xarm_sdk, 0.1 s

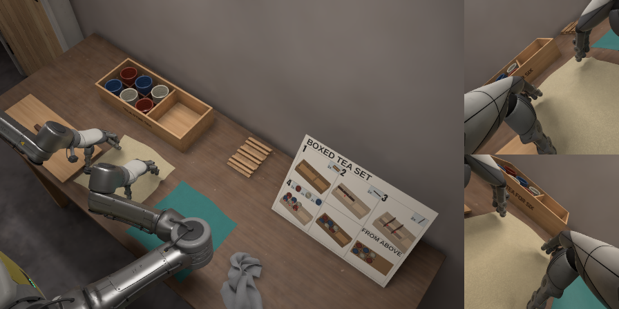R 559 55 51, 1 0 -100, 99 14 1, 104, tips 9 -10 133, 25 113 135, 7 113 136, -11 114 132. L 555 236 50, 1 0 -100, -99 11 -1, 104, tips 9 10 133, 25 -111 135, 7 -113 136, -12 -113 132. Base. Camera 220 -686 1300, 42 38 -83, 65 -76 -2
right.set_servo_cartesian([559.3, 55.2, 50.7, 179.4, 0.0, 97.9])
right.set_gripper_position(850)
right.move_thumb(8.8, -9.9, 133.1)
right.move_index(24.9, 112.6, 134.7)
right.move_middle(6.8, 112.5, 135.8)
right.move_ring(-11.5, 113.5, 131.7)
left.set_servo_cartesian([554.5, 236.3, 50.2, -179.4, -0.2, -96.0])
left.set_gripper_position(850)
left.move_thumb(8.7, 10.2, 133.0)
left.move_index(25.2, -110.8, 135.4)
left.move_middle(6.8, -112.7, 135.6)
left.move_ring(-11.6, -112.9, 131.6)
base.move(0.0, 0.0, 0.0)

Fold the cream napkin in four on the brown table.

right.set_servo_cartesian([565.4, 55.6, 40.8, 179.5, 0.0, 98.2])
right.move_thumb(9.3, -10.1, 133.4)
right.move_index(24.8, 111.7, 134.8)
right.move_middle(6.8, 112.1, 135.7)
right.move_ring(-11.4, 113.6, 131.7)
left.set_servo_cartesian([557.3, 236.7, 39.5, -179.4, -0.2, -95.8])
left.move_thumb(8.9, 10.3, 133.3)
left.move_index(25.3, -112.3, 135.6)
left.move_middle(6.7, -112.9, 135.6)
left.move_ring(-11.6, -113.1, 131.6)
base.move(0.0, -0.2, 0.0)
